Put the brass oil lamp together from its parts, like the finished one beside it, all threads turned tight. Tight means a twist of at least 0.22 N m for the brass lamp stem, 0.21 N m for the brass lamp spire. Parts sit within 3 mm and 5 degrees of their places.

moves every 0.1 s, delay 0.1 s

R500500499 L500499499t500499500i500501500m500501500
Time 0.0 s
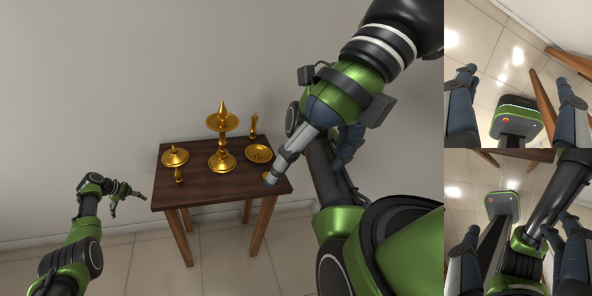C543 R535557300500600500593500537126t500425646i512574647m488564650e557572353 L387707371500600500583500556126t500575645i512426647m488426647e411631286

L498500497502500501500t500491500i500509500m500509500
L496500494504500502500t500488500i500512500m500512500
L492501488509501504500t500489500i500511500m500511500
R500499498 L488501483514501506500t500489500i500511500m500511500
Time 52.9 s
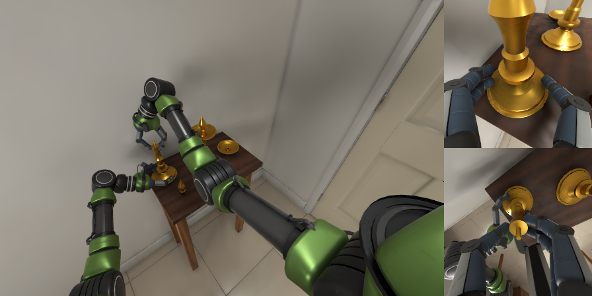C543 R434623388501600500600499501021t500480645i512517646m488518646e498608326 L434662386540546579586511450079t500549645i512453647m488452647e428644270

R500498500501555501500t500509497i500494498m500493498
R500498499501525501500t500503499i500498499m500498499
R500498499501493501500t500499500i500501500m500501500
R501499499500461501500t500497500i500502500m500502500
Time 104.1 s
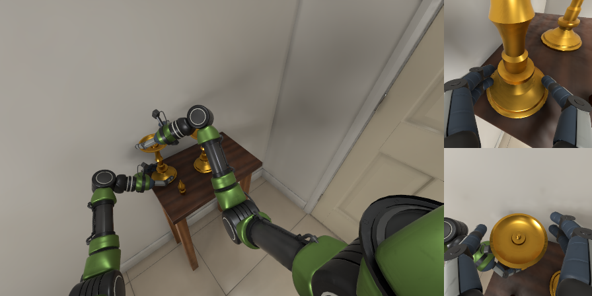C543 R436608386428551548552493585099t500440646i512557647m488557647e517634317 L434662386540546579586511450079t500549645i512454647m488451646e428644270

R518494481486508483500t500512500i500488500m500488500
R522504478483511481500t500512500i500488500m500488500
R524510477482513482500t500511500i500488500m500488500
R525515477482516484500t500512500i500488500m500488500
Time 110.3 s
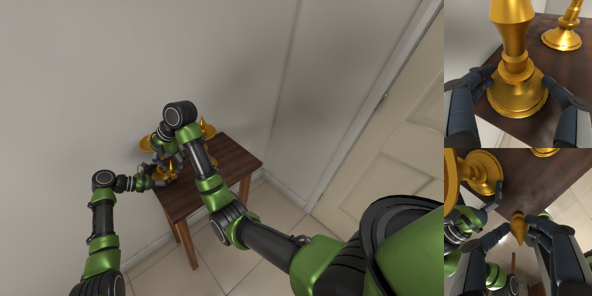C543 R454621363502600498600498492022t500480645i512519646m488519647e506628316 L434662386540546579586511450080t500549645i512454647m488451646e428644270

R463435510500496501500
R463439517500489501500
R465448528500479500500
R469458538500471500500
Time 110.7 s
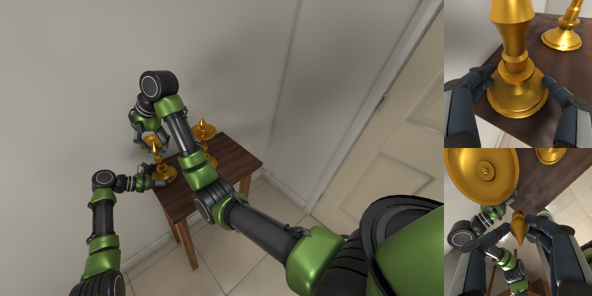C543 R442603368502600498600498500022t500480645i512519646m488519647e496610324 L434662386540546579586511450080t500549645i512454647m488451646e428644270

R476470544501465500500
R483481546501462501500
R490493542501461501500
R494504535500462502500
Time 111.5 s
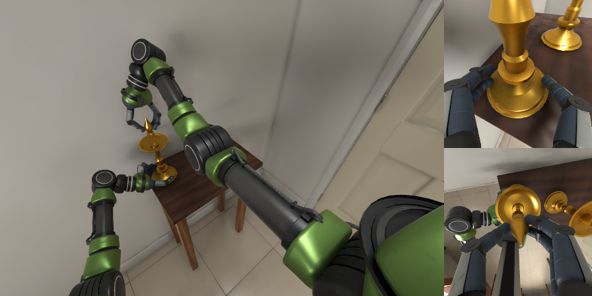C543 R434600387502600500581498559022t500480645i512519646m488519647e494579334 L434662386540546579586511450080t500549645i512454647m488451646e428644270

hold
R501505499
hold
hold
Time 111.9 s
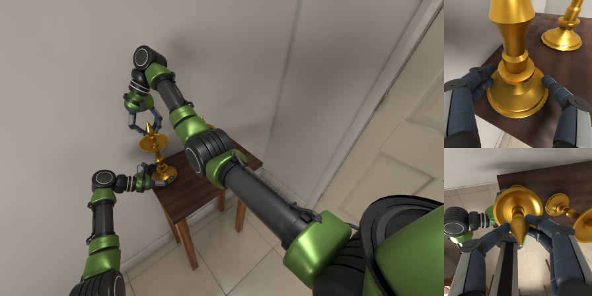C543 R434603387502600500580498560022t500480645i512519646m488519647e495581334 L434662386540546579586511450080t500549645i512454647m488451646e428644270

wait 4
R502499499
hold
hold
hold
R501502499501500499500
R501503498502500499500
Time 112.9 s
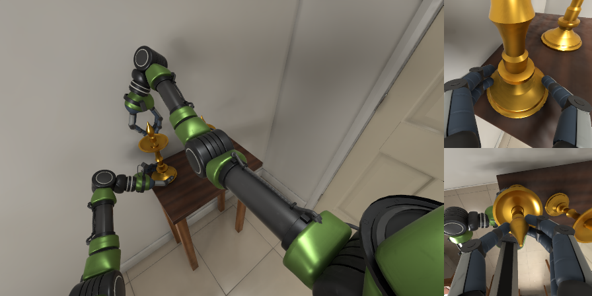C543 R434603387503600500580498560022t500480645i512519646m488519647e495581334 L434662386540546579586511450080t500549645i512454647m488451646e428644270

R500505498
R500504499501500499500
R501504499
R501504499t500513496i500489496m500486495
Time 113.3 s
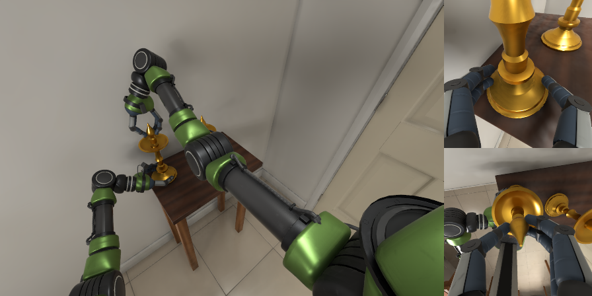C543 R434605387504600501580496560022t500480645i512519646m488519647e494583333 L434662386540546579586511450080t500549645i512454647m488451646e428644270

R501504499
R501504499
R501503499
R501503499
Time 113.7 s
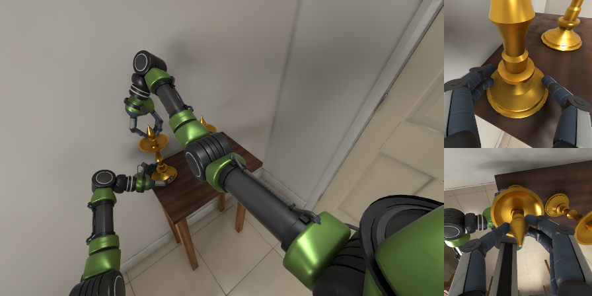C543 R434606387504600501580496560022t500480645i512519646m488519647e494584333 L434662386540546579586511450080t500549645i512454647m488451646e428644270

hold
hold
hold
R501500499500510500500
R501500499500522500500t500512496i500490497m500488495
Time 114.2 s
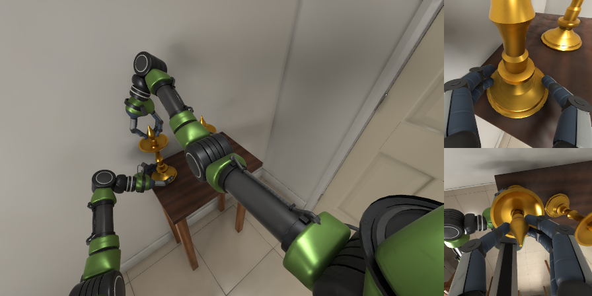C543 R434607387504600501581496559022t500480645i512519646m488519647e494584333 L434662386540546579586511450080t500549645i512454647m488451646e428644270

R501500500500541500500
R501500500500558500500i500491497
R501500500500570500500t500511496m500488496
R501500500501574500500
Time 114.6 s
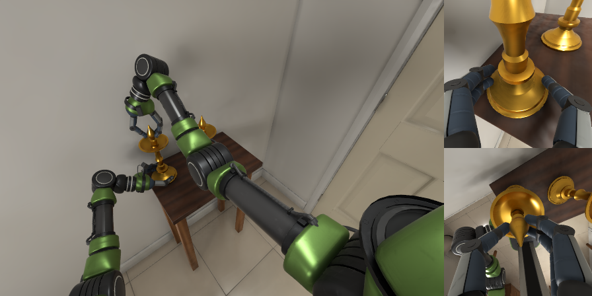C543 R434607387505600499599496512022t500480645i512519646m488519646e495594331 L434662386540546579586511450080t500549645i512454647m488451646e428644270

R501500500501565500500
R501500500501549501500t500509498i500494498m500491497
R501500500500522501500t500503499i500498499m500497499
R501500499500495501500t500499500i500501500m500501500
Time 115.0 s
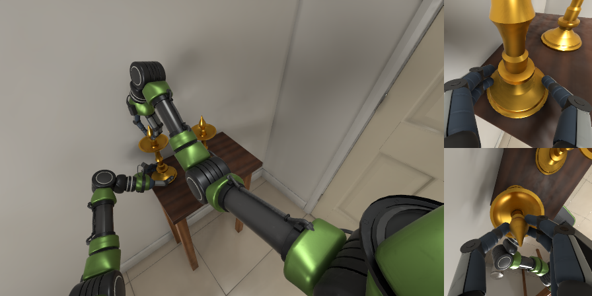C543 R434607388503600497589496455023t500479645i512519646m488519647e494600327 L434662386540546579586511450080t500549645i512454647m488451646e428644270

R501500499500466501500t500498500i500502500m500502500
R501499498500445502500t500497500i500503500m500503500
R501498499501431503500t500497500i500503500m500504500
R501498499500427504500
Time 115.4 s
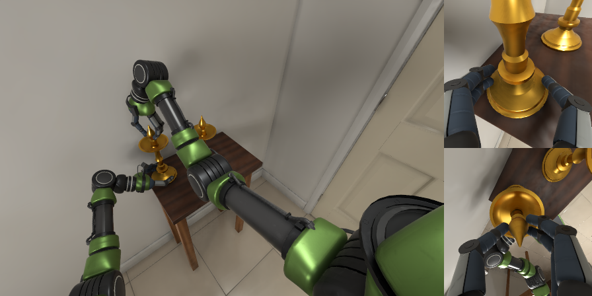C543 R434607387503600498600497499029t500476645i512522646m488522647e495596330 L434662386540546579586511450080t500549645i512454647m488451646e428644270

R501497499500436504500t500499500i500502500m500503500
R501498498500451503500t500503500i500496500m500495500
R501498498500478502500t500511500i500489500m500488500
R501499499501505501500i500489500m500488500
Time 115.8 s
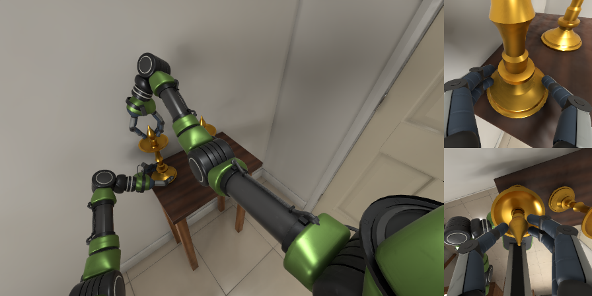C543 R434606387501600500584500554025t500478645i512521647m488520647e496587333 L434662386540546579586511450080t500549645i512454647m488451646e428644270

R501500500500535500500t500501500i500499500m500500499
R500500500500556500500t500504498i500497498m500497498
R500500500500570500500t500510495i500493496m500493496
R500500500501574501500t500513494i500491496m500491496
